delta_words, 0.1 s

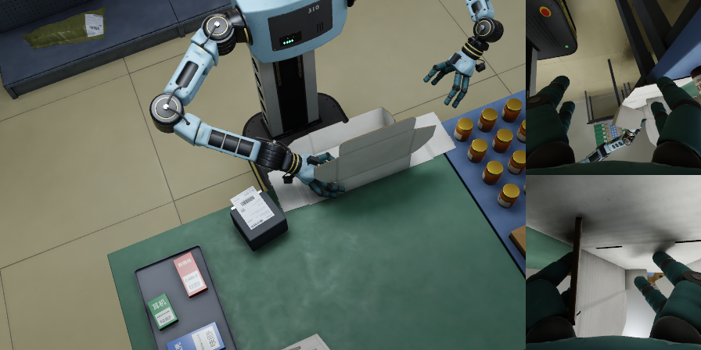R 30 1557 873, 79 61 -2, -1 5 100, 85, tips 18 -47 131, 19 54 129, -19 36 131, -19 -44 132. L 371 1564 1163, -57 72 -40, 36 -22 -91, 104, tips 19 60 132, 19 -60 131, -19 -60 131, -19 60 131. Base. Camera 2368, -10 86 50, 99 12 0

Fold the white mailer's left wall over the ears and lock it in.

R down 13 near 1 tipnear 2 close 15t500502500i500490502m500506500r500499500 L down 1 near 1 tipaway 0 open 1t500500500i500501500m500500500r500500500 B500500500
